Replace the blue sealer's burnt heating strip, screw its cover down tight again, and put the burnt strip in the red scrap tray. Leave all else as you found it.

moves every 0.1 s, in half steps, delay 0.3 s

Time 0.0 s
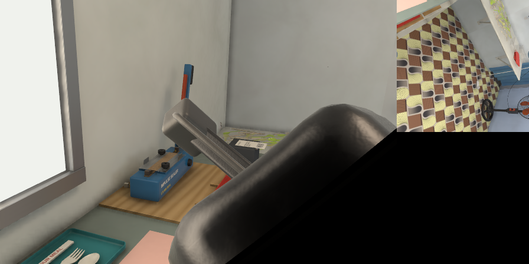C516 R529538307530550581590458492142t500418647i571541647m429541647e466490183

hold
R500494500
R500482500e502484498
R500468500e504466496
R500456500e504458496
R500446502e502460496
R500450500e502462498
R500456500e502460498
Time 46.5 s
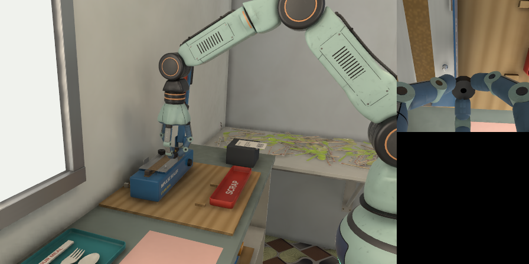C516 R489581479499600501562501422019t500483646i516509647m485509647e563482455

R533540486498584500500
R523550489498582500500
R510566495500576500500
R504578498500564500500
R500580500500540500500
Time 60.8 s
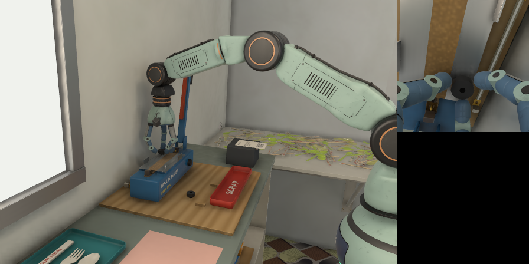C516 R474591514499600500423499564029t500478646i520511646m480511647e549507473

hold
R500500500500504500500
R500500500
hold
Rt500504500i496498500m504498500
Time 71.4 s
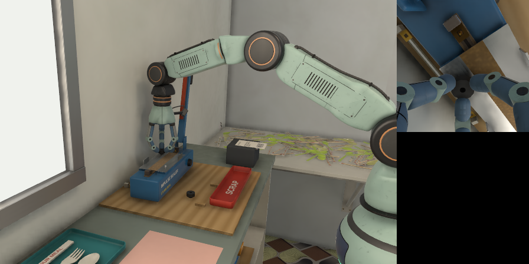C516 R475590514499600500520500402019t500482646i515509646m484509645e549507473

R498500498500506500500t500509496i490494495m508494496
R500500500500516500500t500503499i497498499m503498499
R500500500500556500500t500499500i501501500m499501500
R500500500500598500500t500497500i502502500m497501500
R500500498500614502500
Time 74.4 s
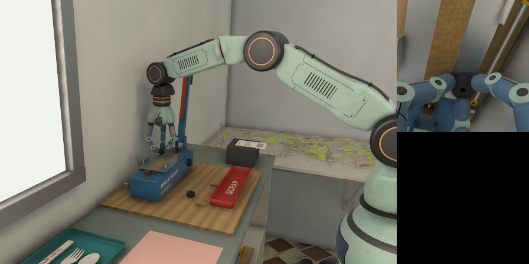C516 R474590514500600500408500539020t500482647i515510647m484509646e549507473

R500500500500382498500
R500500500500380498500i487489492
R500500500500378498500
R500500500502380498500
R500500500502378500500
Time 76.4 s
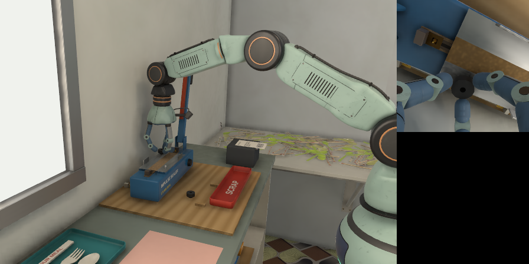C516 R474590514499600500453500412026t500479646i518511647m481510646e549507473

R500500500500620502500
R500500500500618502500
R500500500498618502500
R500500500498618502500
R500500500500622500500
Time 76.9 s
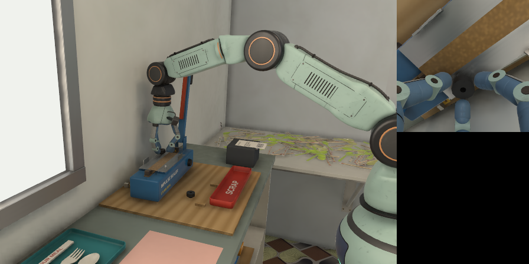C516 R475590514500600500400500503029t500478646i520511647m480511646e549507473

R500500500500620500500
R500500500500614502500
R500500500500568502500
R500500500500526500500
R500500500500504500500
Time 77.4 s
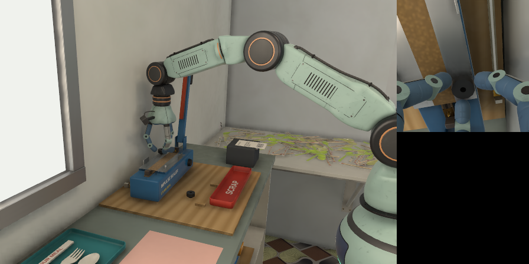C516 R474590514500600500458500591029t500478646i520511647m480511646e549507473

hold
R500500500t500505500i495497499m504498500
R500500500500496500500i495497499
R500500500500484500500t500505500i495497500
R500500500500444500500t500499500i501500500m504498500
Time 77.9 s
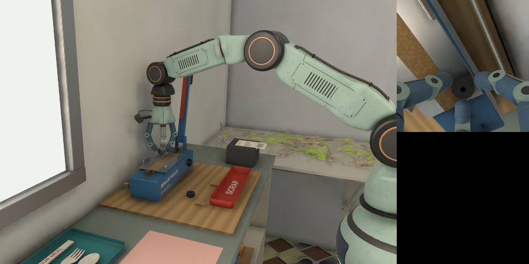C516 R475590514500600500478500597029t500478646i520511647m480511646e549507473

R500500500500404498500t500503498i496497498m504498498
R500502500500386498500t500508497i491493495m509496496
R500502500500382498500t500513495i485490492m514493493
R500500500500382498500t500512495m514493493
R500500500500378500500
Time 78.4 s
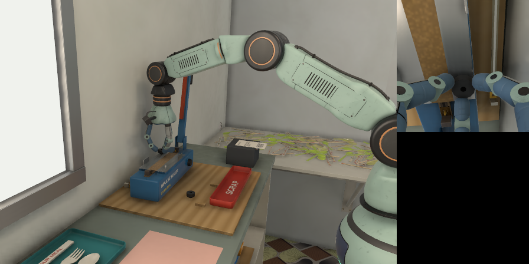C516 R475590514500600500433500574022t500481646i516510647m483509646e549507473

R500502500500380500500
R500502500502380498500m514494493
R500502500502378498500
R500500500500380498500
R500500500500382498500
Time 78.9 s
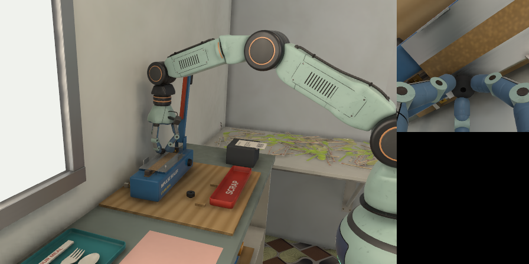C516 R475590514499600500404499473019t500483646i515510646m484508646e549507473

R500502500502380498500i487490493
R500502498502380500500
R500502498500390500500
R500502500500428498500
hold
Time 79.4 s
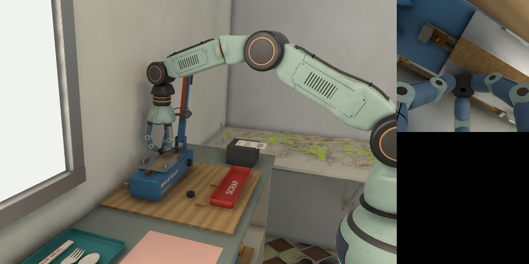C516 R474590514500600500482500402019t500482646i515510646m484508646e549507473

R500502500500496500500
hold
hold
R500502500500506500500t500509496i490492494m511496495
R500500500500516500500t500503499i497497499m504499499
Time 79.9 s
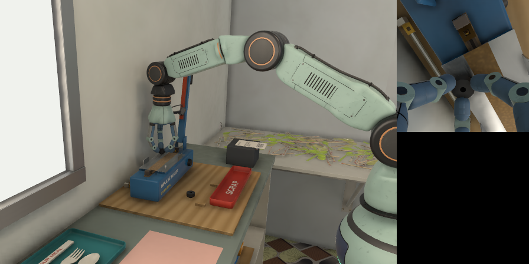C516 R474590514500600500525500403019t500482646i515509646m484508646e549507473

R500500500500556500500t500499500i501501500m499500500
R500500500500596500500t500497500i502502500m497501500
R500502500500618502500t500497500i502502500m497501500
R500500500500622502500
R500500500498622502500
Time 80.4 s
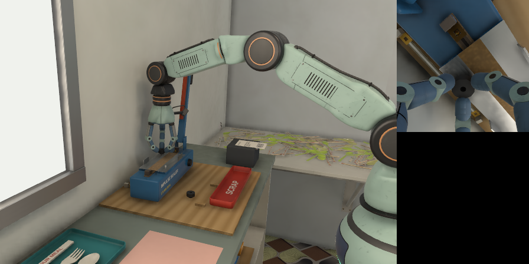C516 R474590514500600500497500400022t500481647i517509647m483510646e549507473

R500500500498620502500t500499500
R500500500500620502500
R500500500500620502500i501501500m499501500
R500500500498620502500
R500500500498618502500
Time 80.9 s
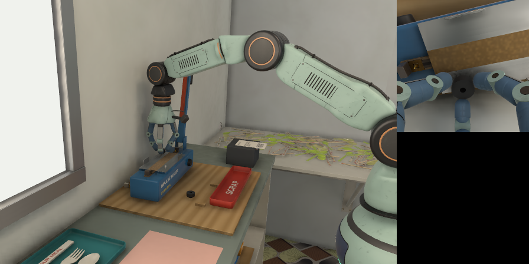C516 R474590514500600500409500459027t500478647i519511647m481510646e549507473

R500500500498622500500
R500500500500620500500
R500500500500618502500
R500500500500610502500
R500500500500570502500
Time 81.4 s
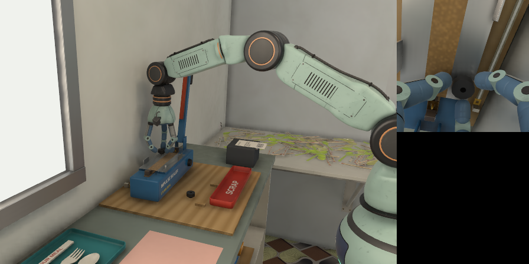C516 R474590514500600500424500565029t500478647i520512647m480511646e549507473

R500500500500524500500
hold
R500500500500500500500
Rt500505500i496497500m504498500
R500500500500496500500
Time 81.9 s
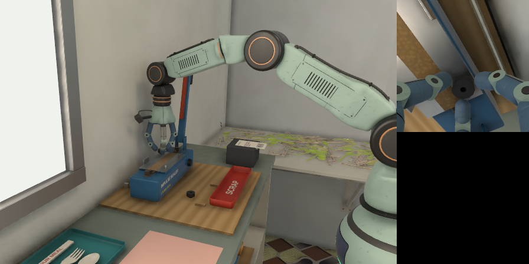C516 R474590514500600500478500597029t500478647i520512647m480511646e549507473

R500500500500484500500t500505500i495497500m504498500
R500500500500444500500t500500499i499500499m502499500
R500500500500404498500t500505498i494496497m506497498
R500500500500386498500t500510495i489492493m511494494
R500500500500380498500t500513494i485489491m515492491
R500500500500382500500i486490492m515493492
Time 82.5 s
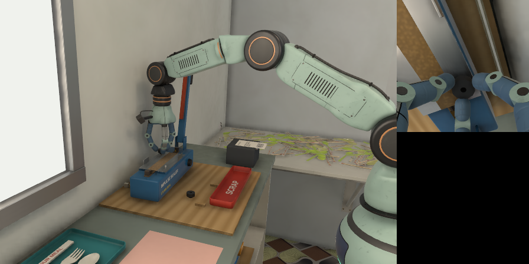C516 R474590514499600500459500591023t500481647i517511647m483510647e549507473

R500500500500378500500
R500498500502380498500i487490493
R500500500502378498500
R500500500502378498500
R500500500500382498500
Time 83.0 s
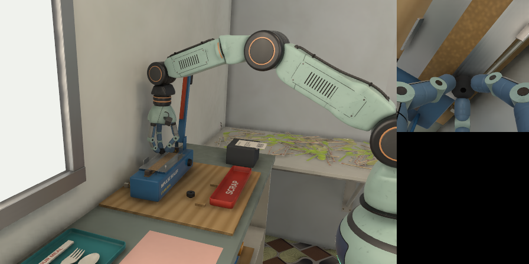C516 R475590514499600500400499507019t500483646i515510646m484509646e549507473

R500500498500382498500
R500500498500382498500
R500500498502380500500
R500500500502388500500
R500500500500430498500
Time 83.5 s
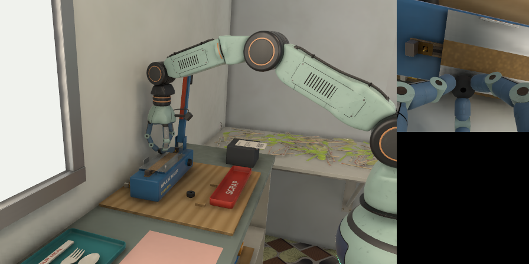C516 R474590514500600500451500413019t500482646i515509646m484509646e549507473

hold
R500500500500496500500
hold
Rt500509496i490492495m511495495
R500500500500504500500t500503499i497497499m504498499
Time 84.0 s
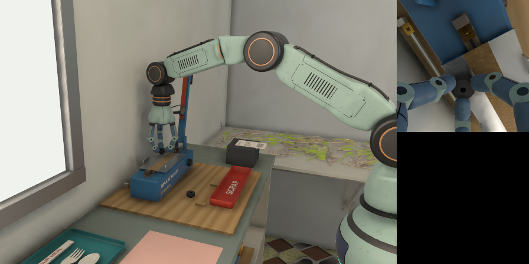C516 R474590514500600500525500403019t500482646i516509646m484509646e548507473

R500500500500516500500t500499500i501501500m499500500
R500500500500554500500t500497500i502502500m497501500
R500500500500596502500
R500500500500614502500i501501500
R500498500498618502500
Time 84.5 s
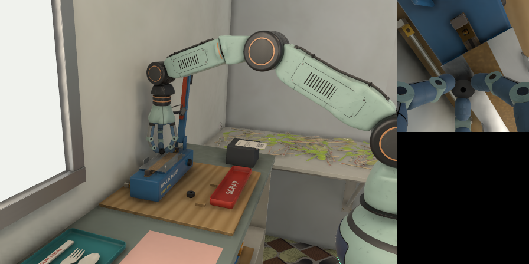C516 R474590514500600500520500402022t500481647i517510647m484509646e549507473

R500500500498622502500t500499500i501500500m500501500
R500500500498622502500m499501500
R500500500500620500500t500499500
R500500500500620500500t500499500i501500500
R500500500498620502500
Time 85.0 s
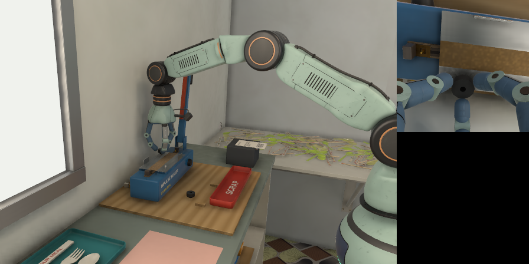C516 R474590514499600500427499431026t500479646i518511647m481510646e549507473

R500500500498622502500
R500500500500618502500
R500500500500620502500
R500500500498620502500
R500500500498614502500
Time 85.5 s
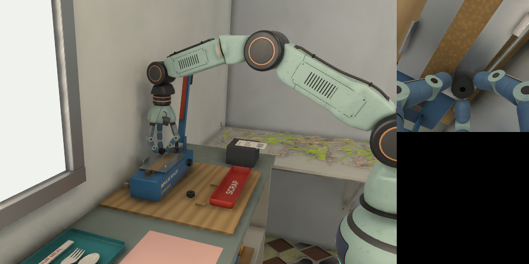C516 R474590514500600500406500535028t500478646i519511647m481511646e549507473

R500500500500570500500
R500500500500526500500
R500500500500504500500
hold
Rt500504500i496498500m504498500
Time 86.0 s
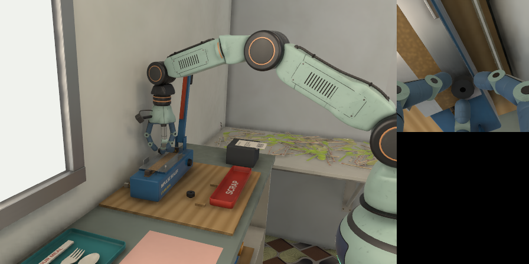C516 R474590514500600500476500597028t500478646i520511647m480511646e549507473

R500500500500496500500
R500500500500486500500t500505500i495498500
R500500500500450500500t500499500i495497500m500501500
R500500500500414498500t500504498i495497497m505498498
R500500500500398498500t500508496i490493494m511494495
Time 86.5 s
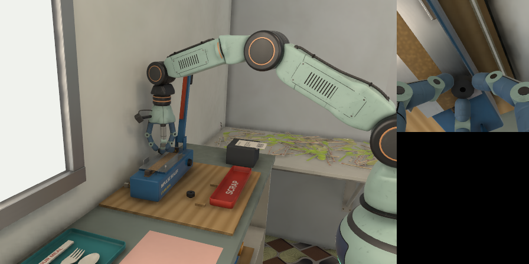C516 R474590514500600500475500597023t500480647i517510647m483510646e549507473

R502502500500394498500t500513495i486490491m516492492
R502500500502392500500
R500500500502394500500t500511495
R500502500500392498500m513492493
R500502500500392498500
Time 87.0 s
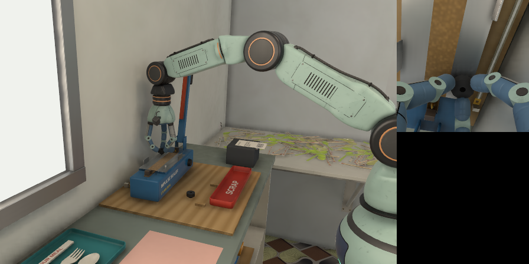C516 R474590514500600500412500548020t500482646i515509646m484509646e549507473

R500502500500396498500
R500502500502392498500
R500502500502394498500
R500502500500396498500
R500502500500396498500
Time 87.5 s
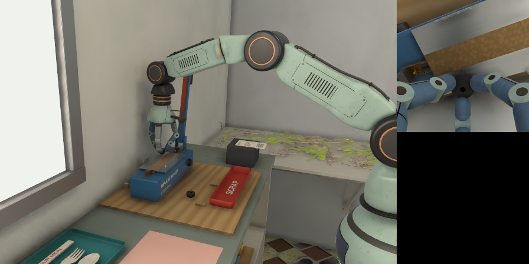C516 R474590514500600500412500452019t500482646i515509646m484509646e549507473

R500502500500396500500
R500498500500396500500
R500496500500408498500
R500496500500444500500
R500498500500480500500
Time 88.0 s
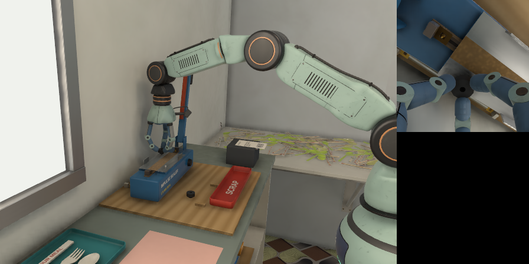C516 R475590514499600500490500400019t500482646i515509646m485509646e549507473

Rt500508496i490493494m509494495
Rt500502500i493497497m506497498
Ri493498497m506497497
R500500500t500503499i492497497m507496497
R502482498t500504498i491496496m508495496
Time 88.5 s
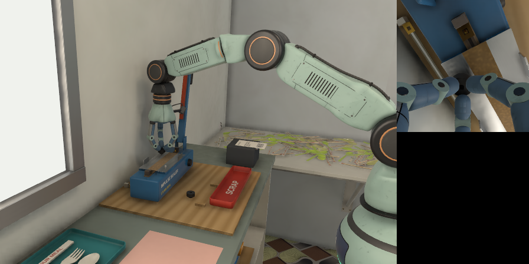C516 R475589514500600500525500403011t500486644i512506644m487507645e549507473

R508464492500506500500t500505497i491495495m509495495
R533460474500532500500t500507497i490495494m510494494
R556468455500558500500i489494494m511494494
R565482447500574500500
R563494445500584500500
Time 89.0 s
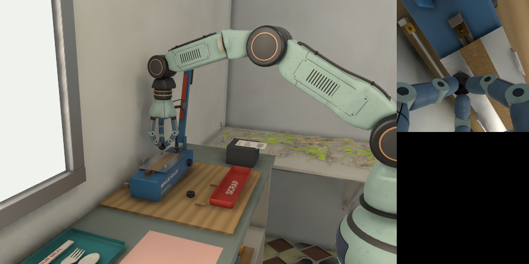C516 R476584512500600500520500402011t500486645i511506645m488507645e550504472

R559500451498584500500t500508496
R556500455498582500500
R556504455498586500500
R554512455498586500500
R546530460498584500500
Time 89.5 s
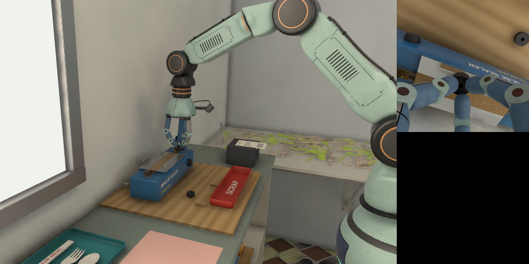C516 R493581499499600500451500413011t500486645i511506645m488506645e563485463

R540552466498582500500
R523576479500572500500
R511592491500560500500
R502588498498536500500
R500570500
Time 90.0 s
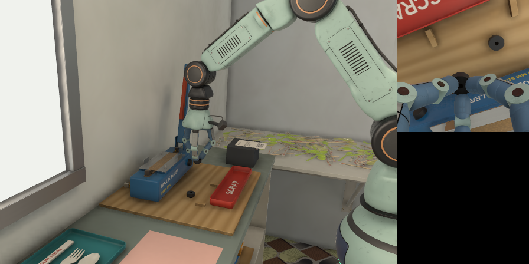C516 R506589488499600500404499473011t500486645i511506645m488506645e571477458

R500550500
R500536500
R500518500
hold
hold
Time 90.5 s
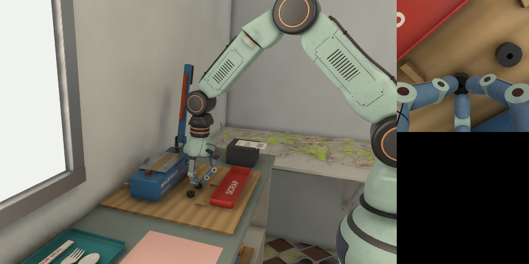C516 R506608488500600500400500494011t500486645i511506645m488507645e562484461

R498502502
hold
hold
hold
R500500500
